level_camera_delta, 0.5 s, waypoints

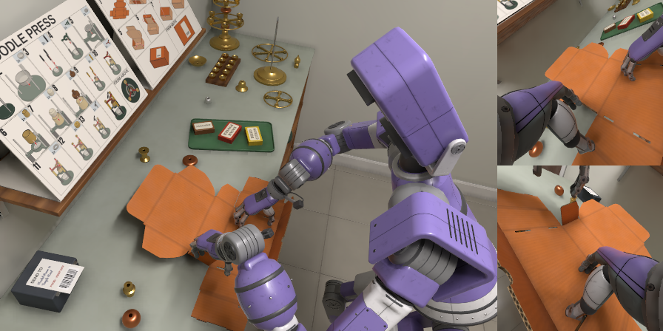R 102 980 751, 6 100 2, -99 6 -15, 75, tips 15 3 124, 21 90 125, 4 96 125, -12 91 122. L -13 890 559, 2 100 -2, 69 -3 -72, 73, tips 15 -3 125, 21 -92 125, 4 -91 125, -12 -92 122. Base. Camera 1000, 6 69 72, 100 -8 0

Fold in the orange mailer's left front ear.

R507512500500500494483t500500500i500501500m501483501r500500500 L538523460508521505501t500500500i500501500m500500500r500500500 B500500500
